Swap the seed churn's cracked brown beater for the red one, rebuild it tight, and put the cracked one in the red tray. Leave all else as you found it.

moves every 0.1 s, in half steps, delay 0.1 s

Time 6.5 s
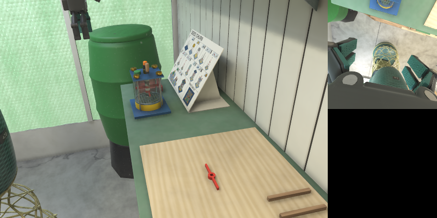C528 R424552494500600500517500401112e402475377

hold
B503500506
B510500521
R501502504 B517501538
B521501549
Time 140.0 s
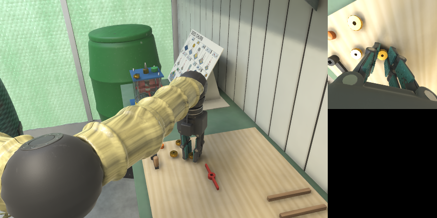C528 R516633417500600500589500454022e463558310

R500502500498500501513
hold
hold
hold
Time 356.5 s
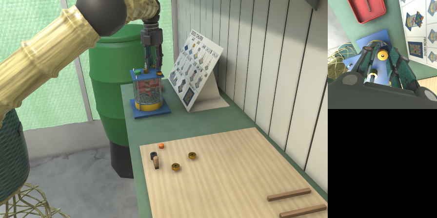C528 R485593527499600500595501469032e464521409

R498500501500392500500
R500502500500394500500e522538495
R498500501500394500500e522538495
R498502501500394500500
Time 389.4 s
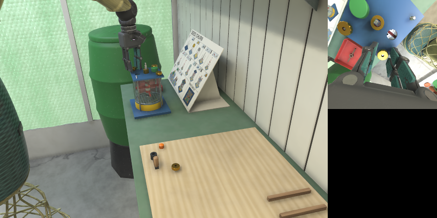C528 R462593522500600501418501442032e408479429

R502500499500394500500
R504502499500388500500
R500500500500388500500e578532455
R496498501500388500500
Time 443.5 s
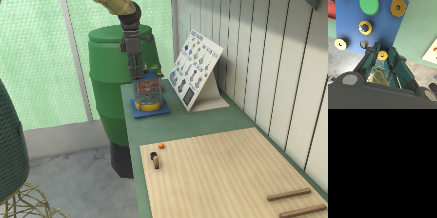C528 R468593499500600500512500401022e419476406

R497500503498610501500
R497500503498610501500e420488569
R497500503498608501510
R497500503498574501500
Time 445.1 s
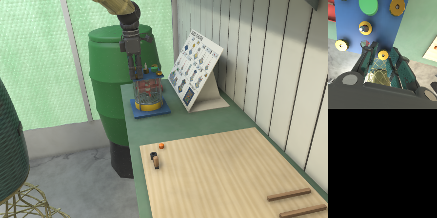C528 R468593499500600500539500408032e426480400

R500500500500390500500
R500500500500388500500e573548453
R500500500500388500500
R500502500500388500500
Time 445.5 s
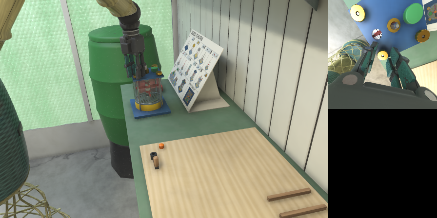C528 R467593499501600500590500457032e438487392

R500500500500390500500e563556467
R498500501500390500500
R500502500500388500500
R500502500500388500500e552558479
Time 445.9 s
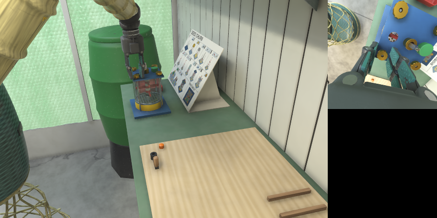C528 R467593499500600500588500547032e454501384

R498500501500388500500
R500500500500388500500e546556485
R500500500500388500500
R500502500500388500500e537552490
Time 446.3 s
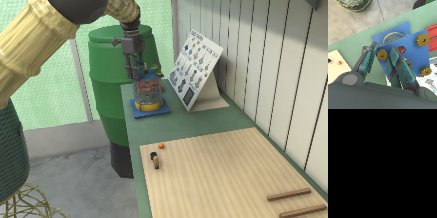C528 R467593499500600500533500594032e461510381

R498502501500388500500
R500500500500390500500e530550494
R500500500500392500500
R500502500500394500500e527548498
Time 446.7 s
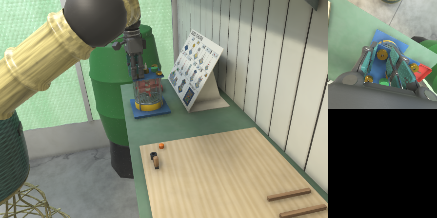C528 R467593499500600500453500588032e469521379

R500500500499394498500
R500500500499422498500e517532501
R498500501500464500500
hold
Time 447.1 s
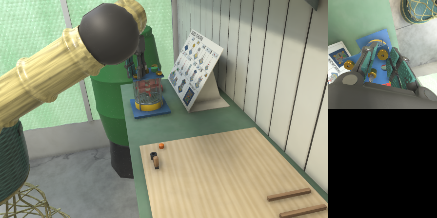C528 R467593499500600500406500533032e474530379

R500500500500500500468
hold
hold
hold
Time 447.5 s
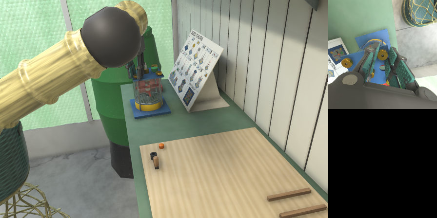C528 R467593499500600500405500532023e474530379

hold
hold
R500500500500544500500
R500500500500588500500e482464502
R500500500500606500500
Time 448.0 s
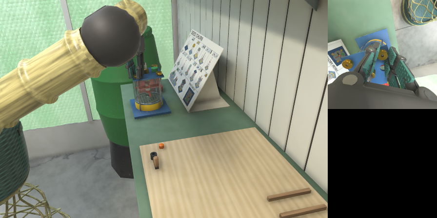C528 R467593499500600500414500551022e472526379

R500500500500608500500e476458504
R500500500498608501500
R500500500501606502500e471454508
R500500500500606500500e469454508
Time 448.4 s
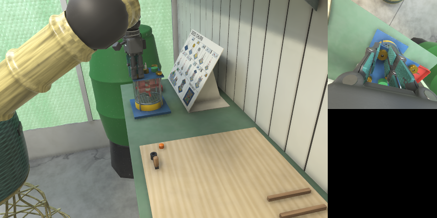C528 R467593499500600500468500595022e468519379

R500500500500606500500
R498500501500606500500e464450512
R498500501498606501500
R498498501498606501500e458448518
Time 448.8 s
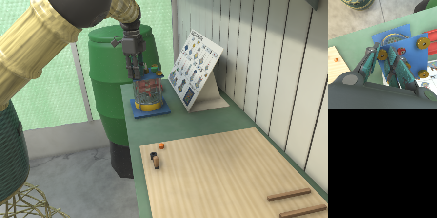C528 R467593499500600501553500585022e458506382

R498498501498606501500
R498498501498606501500e453450522
R498498501498606501500
R499498503498606501500
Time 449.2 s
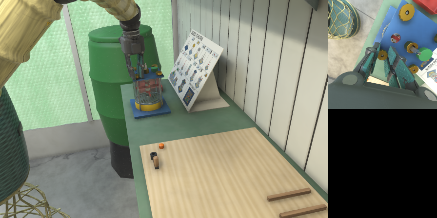C528 R467593499500600501595500531022e451498385

R499498503498608501500e442450534
R499498503500608500500
R499498503500602500500
R499498503500584500500e448464534
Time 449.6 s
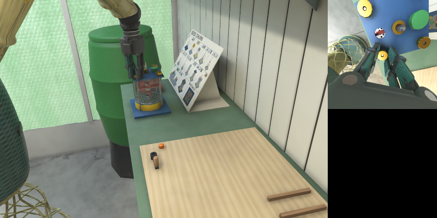C528 R468593499500600500588500453022e438487392

R499498503500566500500
R499498503500556500500
R499498503500554500500
R499498503500556500500
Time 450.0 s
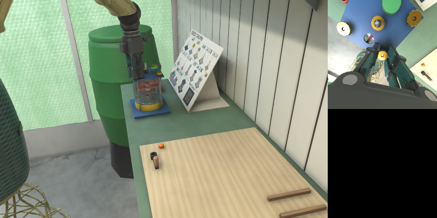C528 R468593499500600500552500414022e428481399

R499498503500554500500e466486524
R499498503500540500500
R500500500500494500500
hold
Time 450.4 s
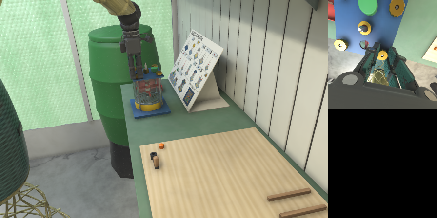C528 R468593499500600500517500402022e421478403

hold
hold
hold
R498500501500508500500
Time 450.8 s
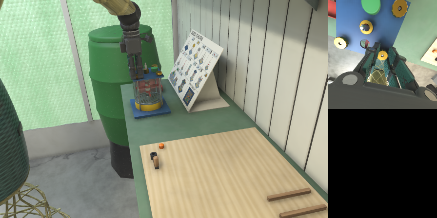C528 R468593499500600500525500403022e423478402

R499500503500518500500
R499500503500526500500
R499500503500526500500
R499500503500516500500
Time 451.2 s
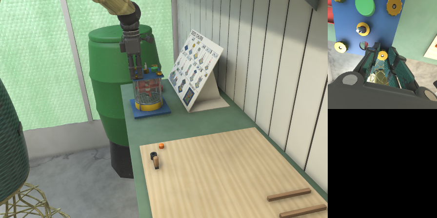C528 R468593499500600500512500401022e421477404

hold
hold
R500500500500500500500
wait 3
R500500500500500500513
hold
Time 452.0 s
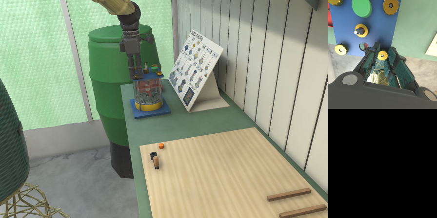C528 R468593499500600500508500400022e419477405

hold
hold
R498492501
R497476503500502500500
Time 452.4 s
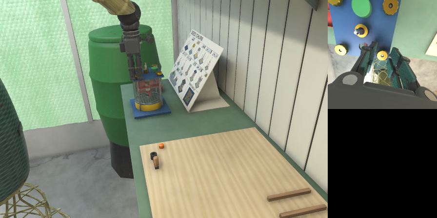C528 R468594499500600500508500400035e419477405

R499456503
R504438505
R515438514500498500500
R534458533500492500500
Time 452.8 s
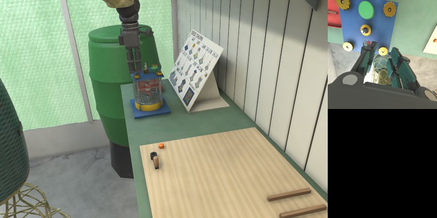C528 R468583500501600500508500400035e416474403

R552482550501486502500e545534529
R567496562501484502500e559546544
R566506558500484500500e554548548
R546516544499486498500
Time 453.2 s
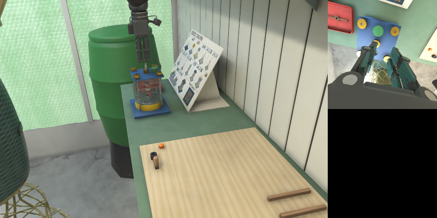C528 R478579509499600500516500401035e424480409

R528524527499490498500
R512522511502494499500
R503514503502496499500
hold
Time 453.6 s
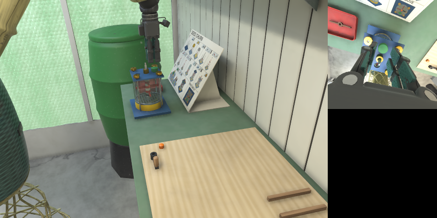C528 R485583515500600500524500403035e430487415

hold
hold
hold
R503514497500502500500
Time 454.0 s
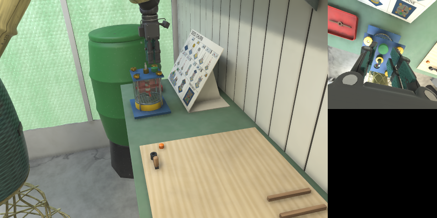C528 R485584515500600500525500403035e430487415

R503528497500504500500
R502538499
R500536500
R500526500
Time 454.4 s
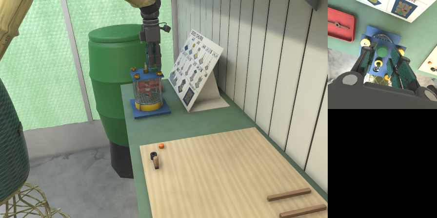C528 R486590515500600500523500403035e432488417

R500514500
R500506500
hold
hold
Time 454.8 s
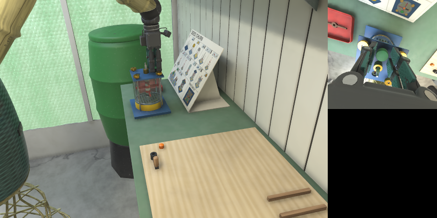C528 R486593515500600500523500403035e432489417

R500500500499500498465
hold
R498498501500500500500
hold
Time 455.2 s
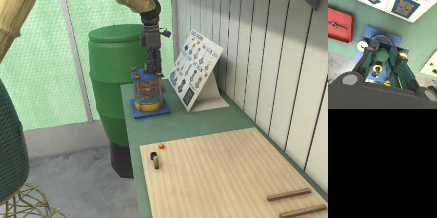C528 R486593515500600500523500403027e432489417

hold
R500500500
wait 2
R500480500
R498460501e496492489
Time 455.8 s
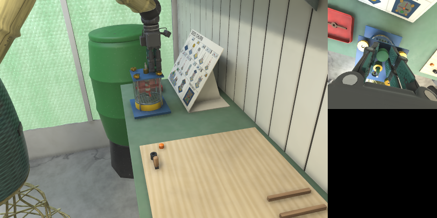C528 R486592515500600500523500403027e432489417

R495440497
R488434496
R463450491
R436476485
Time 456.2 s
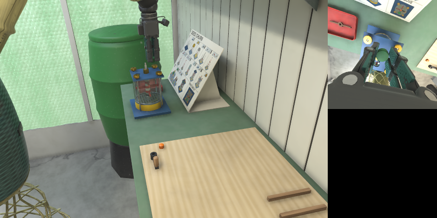C528 R484580514500600500523500403027e429486414

R423496483e463468477
R427510484e470474480
R454536488e487490494
R479558494e504506507
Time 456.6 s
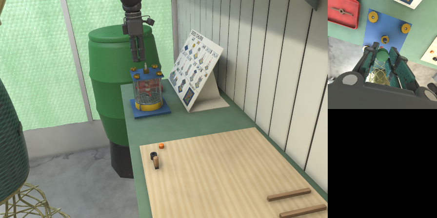C528 R469580511501600500523500403027e421479410

R496560499e513512513
R500548500e513512513
R498528501
R498518501
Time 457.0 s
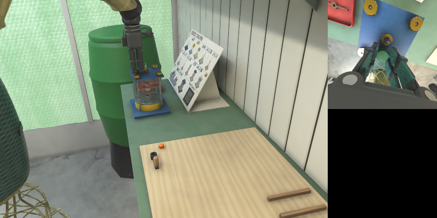C528 R467592510500600500523500403027e423481412

R500514500
R500514500
R500514500
R500520500
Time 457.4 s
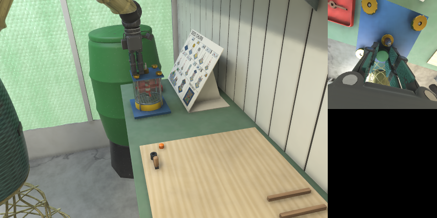C528 R467594510500600500523500403027e423481413

R500526500
R500530500
R500530500
hold
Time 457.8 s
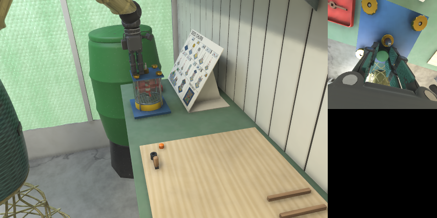C528 R468594511501600500523500403027e423481413

R500522500
R500516500
R499508498
R499502498
R499500498
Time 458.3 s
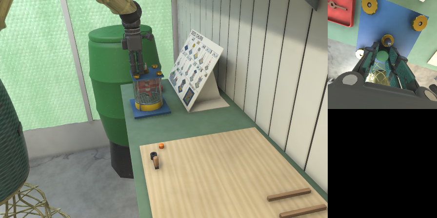C528 R468594511500600500523500403027e423481413

hold
hold
R500500500500500500510
R500500500500500500508
hold
